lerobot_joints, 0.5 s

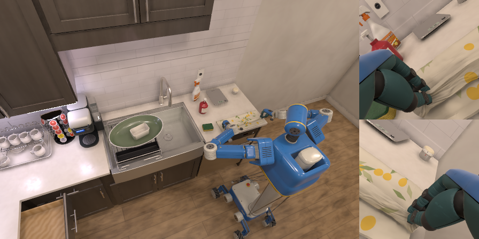R joints 32 87 -53 135 23 -50 86, 499 -250 962, 21 14 -97, 98 -2 21, 0, tips 15 40 125, 22 51 126, 4 49 126. L joints 40 70 -57 135 21 -65 84, 507 159 961, 20 -15 -97, -98 3 -21, 0, tips 17 -38 125, 22 -52 126, 4 -48 126. Torso joints 655. Base. Camera -391 1103 2475, 57 -30 -77, -39 -92 7
{"right_j1.pos": 31.8, "right_j2.pos": 86.6, "right_j3.pos": -53.1, "right_j4.pos": 134.7, "right_j5.pos": 23.1, "right_j6.pos": -50.0, "right_j7.pos": 86.0, "right_grip.pos": 0, "right_thumb_x.pos": 15.1, "right_thumb_y.pos": 39.7, "right_thumb_z.pos": 124.7, "right_index_x.pos": 21.9, "right_index_y.pos": 50.9, "right_index_z.pos": 125.9, "right_middle_x.pos": 3.9, "right_middle_y.pos": 48.9, "right_middle_z.pos": 126.4, "left_j1.pos": 39.7, "left_j2.pos": 69.6, "left_j3.pos": -57.4, "left_j4.pos": 134.5, "left_j5.pos": 21.0, "left_j6.pos": -65.3, "left_j7.pos": 83.8, "left_grip.pos": 0, "left_thumb_x.pos": 16.6, "left_thumb_y.pos": -38.5, "left_thumb_z.pos": 124.8, "left_index_x.pos": 21.6, "left_index_y.pos": -52.3, "left_index_z.pos": 126.1, "left_middle_x.pos": 3.6, "left_middle_y.pos": -47.6, "left_middle_z.pos": 125.8, "t1.pos": 655.2, "forward.pos": 0.0, "left.pos": 0.0, "turn_left.pos": 0.0}

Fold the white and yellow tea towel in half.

{"right_j1.pos": 28.3, "right_j2.pos": 86.2, "right_j3.pos": -53.5, "right_j4.pos": 135.7, "right_j5.pos": 18.4, "right_j6.pos": -49.9, "right_j7.pos": 88.3, "right_grip.pos": 0, "right_thumb_x.pos": 20.0, "right_thumb_y.pos": 78.3, "right_thumb_z.pos": 103.3, "right_index_x.pos": 17.9, "right_index_y.pos": 23.6, "right_index_z.pos": 111.1, "right_middle_x.pos": 5.5, "right_middle_y.pos": 34.6, "right_middle_z.pos": 117.7, "left_j1.pos": 36.9, "left_j2.pos": 69.5, "left_j3.pos": -58.5, "left_j4.pos": 135.7, "left_j5.pos": 17.1, "left_j6.pos": -65.2, "left_j7.pos": 85.2, "left_grip.pos": 0, "left_thumb_x.pos": 20.7, "left_thumb_y.pos": -77.6, "left_thumb_z.pos": 103.1, "left_index_x.pos": 18.2, "left_index_y.pos": -25.0, "left_index_z.pos": 111.0, "left_middle_x.pos": 5.7, "left_middle_y.pos": -33.6, "left_middle_z.pos": 116.9, "t1.pos": 655.2, "forward.pos": 0.0, "left.pos": 0.0, "turn_left.pos": 0.0}
